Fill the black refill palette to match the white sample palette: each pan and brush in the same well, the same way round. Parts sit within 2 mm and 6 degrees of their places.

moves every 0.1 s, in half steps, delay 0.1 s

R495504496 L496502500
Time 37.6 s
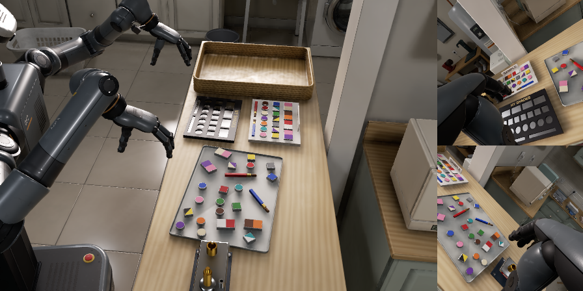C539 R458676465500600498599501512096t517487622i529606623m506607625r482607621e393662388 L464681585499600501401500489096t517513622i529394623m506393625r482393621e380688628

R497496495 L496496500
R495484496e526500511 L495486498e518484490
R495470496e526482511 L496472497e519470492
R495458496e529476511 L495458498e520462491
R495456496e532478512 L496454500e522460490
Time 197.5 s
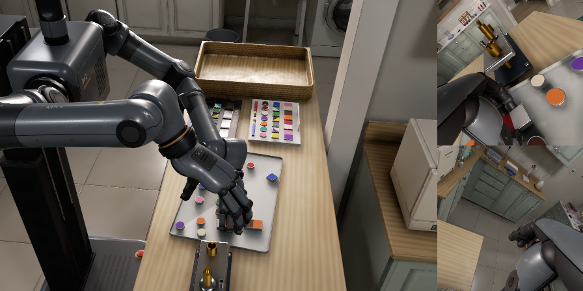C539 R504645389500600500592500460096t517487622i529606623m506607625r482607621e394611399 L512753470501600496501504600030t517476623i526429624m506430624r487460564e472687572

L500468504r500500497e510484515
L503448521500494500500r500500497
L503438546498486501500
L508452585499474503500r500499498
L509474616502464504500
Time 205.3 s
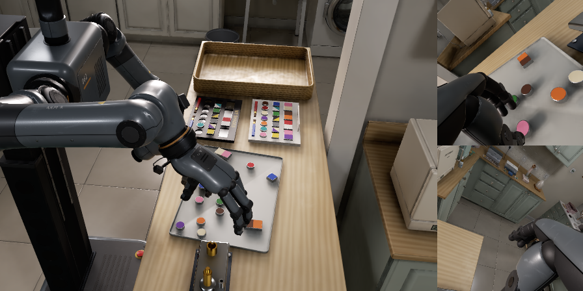C539 R504645389500600500592500460096t517487622i529606623m506607625r482607621e394611399 L491745494504600500400504508036t517479624i526427625m506427624r487460566e446710584

L501538502t500496500
L500530500t500498500i500502500
L500518500t500495500i500505500m500505500
L500508500t500496500i500505500
L500504500t500496500i499505500m500505500
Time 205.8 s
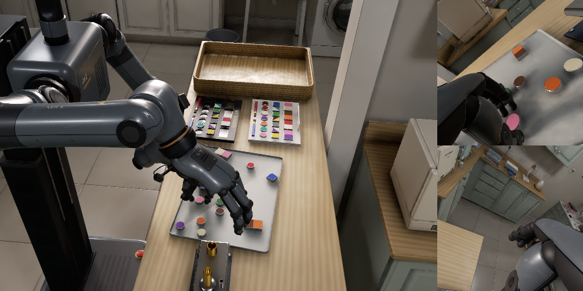C539 R504645389500600500592500460096t517487622i529606623m506607625r482607621e394611399 L491753494505600500400505508030t517476624i526430625m506430624r487460566e444711585

Lt500496500i499505500m500505500
Lt500496500i499506500m500505500
Lt500499500i500501500m500500499
Lt501495499i500502499m500501499r500500499
Lt501493498i500502499r500500497
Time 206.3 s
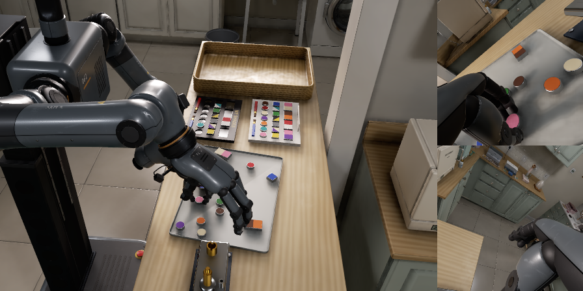C539 R504645389500600500592500460096t517487622i529606623m506607625r482607621e394611399 L491753494505600500400505508023t516474624i525435625m506435624r487460566e444711584

L498500501t501492498i500504499m500504499
L500488500i500505499r500500497
L500472504r500500497
L501452518e510490518
L502442540r500500497e508486535
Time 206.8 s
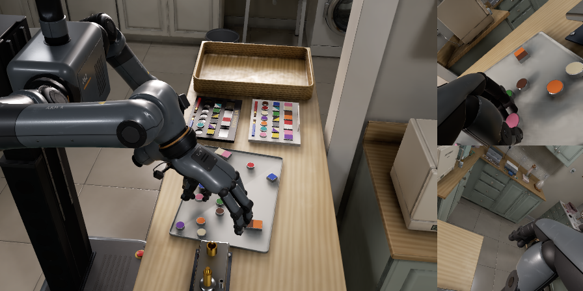C539 R504645389500600500592500460096t517487622i529606623m506607625r482607621e394611399 L491749495505600500400505508021t517473624i525435625m506436624r487460562e444711585

L505452575499502503500e494484567
L504472603e475478596
L503486617499502503500r500499499e461468608
L500494621499502503500e452456613
L497500620499504503500e446444609
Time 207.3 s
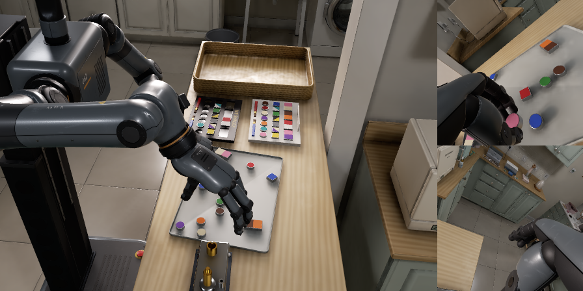C539 R504645389500600500592500460096t517487622i529606623m506607625r482607621e394611399 L492740519503600498400503509021t517473624i525435625m506436624r487459559e440705605

L496500618r500499499e440432603
L495500619499502503500e438418595
L493500620500504504500e437402589
L490500619e439386577
L490500619501502502500e446370564
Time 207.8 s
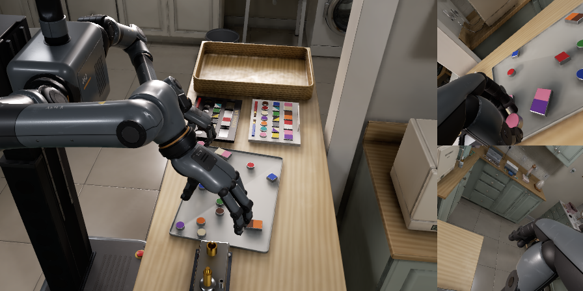C539 R504645389500600500592500460096t517487622i529606623m506607625r482607621e394611399 L490740552500600497401500513021t517473624i525435625m506436624r487458558e423684633

L487504619499502503500
L487510614499502503500
L487524594499502503500
L489538568
L495540537
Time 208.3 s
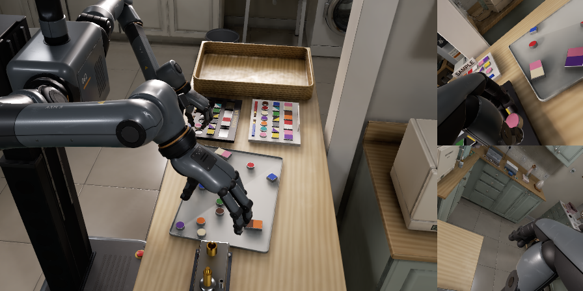C539 R504645389500600500592500460096t517487622i529606623m506607625r482607621e394611399 L487743581498600497401498514021t517473624i525435625m506436624r487458558e411651644

L501532513
L501516502
L500504500
hold
hold
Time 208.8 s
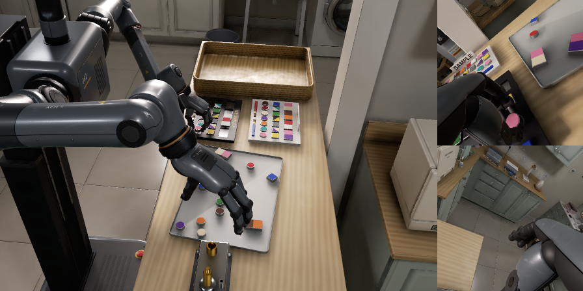C539 R504645389500600500592500460096t517487622i529606623m506607625r482607621e394611399 L486749584498600497401498514021t517473624i525435625m506436624r487458558e409654644

L500504500500502500500
L502508499
L502508499
L503504501
L504504503
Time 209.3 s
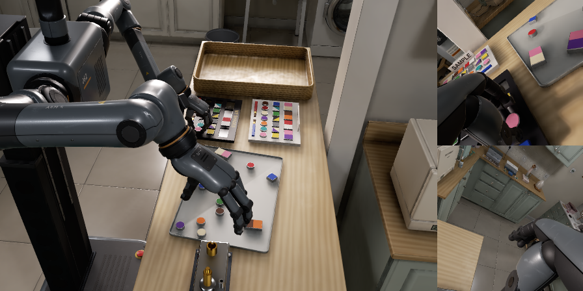C539 R504645389500600500592500460096t517487622i529606623m506607625r482607621e394611399 L487750584498600497401498515021t517473624i525435625m506436624r487458558e409655644

L503504501t500494499i500503499m500502500
L502502499502500499500t500498500i500501500m500501500
L499502498506500499500t500501500i500499500m500499500
Lt500501500i500498500m500498500
L500502500t500502500i500497500m500498500
